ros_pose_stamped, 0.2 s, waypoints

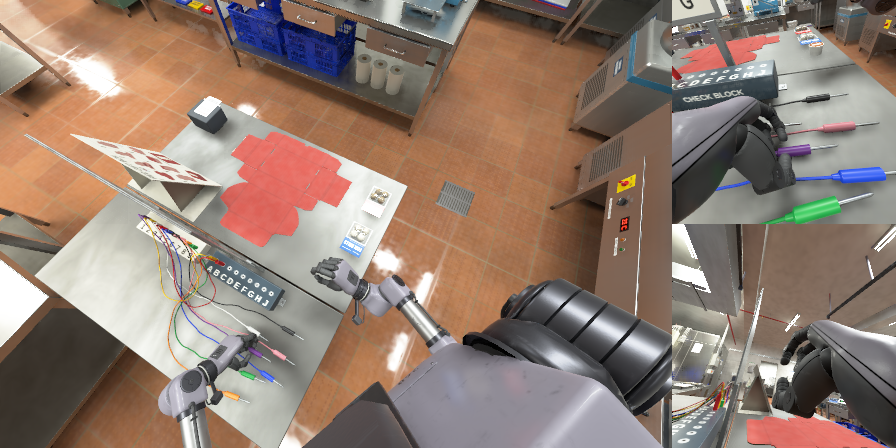R 333 -35 175, 73 63 -28, 44 -10 89, 8, tips 15 30 108, 22 63 109, 5 43 74, -11 40 66, -27 38 60. L 261 268 6, -35 -25 -90, -67 74 6, 9, tips 15 -30 108, 22 -63 110, 5 -44 74, -11 -40 66, -27 -38 59. Base. Head -34 69. Camera 206 -32 861, 30 -20 -93, -57 -82 0
right_pose: {position: {x: 0.3331, y: -0.0349, z: 0.1748}, orientation: {x: 0.463, y: 0.654, z: 0.581, w: 0.143}}
right_gripper: {position: 0.0080}
right_thumb: {thumb_x: 0.0153, thumb_y: 0.0302, thumb_z: 0.1081}
right_index: {index_x: 0.0223, index_y: 0.0630, index_z: 0.1094}
right_middle: {middle_x: 0.0050, middle_y: 0.0435, middle_z: 0.0743}
right_ring: {ring_x: -0.0113, ring_y: 0.0400, ring_z: 0.0660}
right_little: {little_x: -0.0270, little_y: 0.0376, little_z: 0.0596}
left_pose: {position: {x: 0.2609, y: 0.2680, z: 0.0064}, orientation: {x: 0.358, y: -0.908, z: 0.053, w: 0.213}}
left_gripper: {position: 0.0086}
left_thumb: {thumb_x: 0.0151, thumb_y: -0.0297, thumb_z: 0.1079}
left_index: {index_x: 0.0223, index_y: -0.0630, index_z: 0.1096}
left_middle: {middle_x: 0.0050, middle_y: -0.0436, middle_z: 0.0744}
left_ring: {ring_x: -0.0113, ring_y: -0.0404, ring_z: 0.0657}
left_little: {little_x: -0.0271, little_y: -0.0377, little_z: 0.0591}
base: {forward: 0.0000, left: 0.0000, turn_left: 0.000}
head: {pan: -0.601, tilt: 1.201}

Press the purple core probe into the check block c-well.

right_pose: {position: {x: 0.3333, y: -0.0345, z: 0.1748}, orientation: {x: 0.463, y: 0.654, z: 0.581, w: 0.143}}
right_gripper: {position: 0.0082}
right_thumb: {thumb_x: 0.0151, thumb_y: 0.0301, thumb_z: 0.1077}
right_index: {index_x: 0.0221, index_y: 0.0631, index_z: 0.1095}
right_middle: {middle_x: 0.0050, middle_y: 0.0435, middle_z: 0.0744}
right_ring: {ring_x: -0.0116, ring_y: 0.0408, ring_z: 0.0656}
right_little: {little_x: -0.0275, little_y: 0.0383, little_z: 0.0590}
left_pose: {position: {x: 0.2582, y: 0.2675, z: -0.0026}, orientation: {x: 0.358, y: -0.908, z: 0.053, w: 0.212}}
left_gripper: {position: 0.0087}
left_thumb: {thumb_x: 0.0152, thumb_y: -0.0298, thumb_z: 0.1079}
left_index: {index_x: 0.0223, index_y: -0.0624, index_z: 0.1094}
left_middle: {middle_x: 0.0050, middle_y: -0.0434, middle_z: 0.0737}
left_ring: {ring_x: -0.0114, ring_y: -0.0403, ring_z: 0.0656}
left_little: {little_x: -0.0271, little_y: -0.0377, little_z: 0.0592}
base: {forward: 0.0002, left: 0.0002, turn_left: 0.000}
